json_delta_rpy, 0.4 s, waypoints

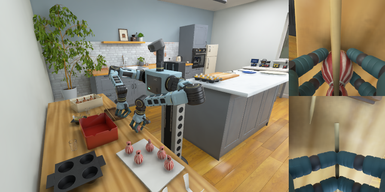R 406 12 55, 0 2 -100, -98 -22 0, 0, tips 19 -5 109, 19 6 109, -19 6 109, -19 -5 108. L 373 160 29, 4 -26 -96, 98 21 -2, 23, tips 19 20 130, 19 -19 130, -19 -21 131, -19 21 131. Base. Camera 773 888 540, -51 -80 -32, -84 54 -2

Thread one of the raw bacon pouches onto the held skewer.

{"right": {"position": {"x": 0.0, "y": 0.0, "z": -2.3}, "rotation": {"roll": 0.2, "pitch": 0.0, "yaw": -0.4}, "thumb": {"thumb_x": 0.0, "thumb_y": 8.9, "thumb_z": -7.9}, "index": {"index_x": 0.0, "index_y": -14.0, "index_z": -12.1}, "middle": {"middle_x": 0.0, "middle_y": -14.0, "middle_z": -12.1}, "ring": {"ring_x": 0.0, "ring_y": 14.0, "ring_z": -14.9}}, "left": {"position": {"x": 20.7, "y": -93.8, "z": -4.7}, "rotation": {"roll": -7.3, "pitch": -1.6, "yaw": 0.0}, "grip": 0.08, "thumb": {"thumb_x": 0.3, "thumb_y": -5.7, "thumb_z": -2.0}, "index": {"index_x": 1.0, "index_y": 9.8, "index_z": -3.0}, "middle": {"middle_x": 1.0, "middle_y": 13.0, "middle_z": -4.0}, "ring": {"ring_x": 1.0, "ring_y": -13.8, "ring_z": -4.1}}, "base": {"forward": 0.2, "left": 0.0, "turn_left": 0.0}}
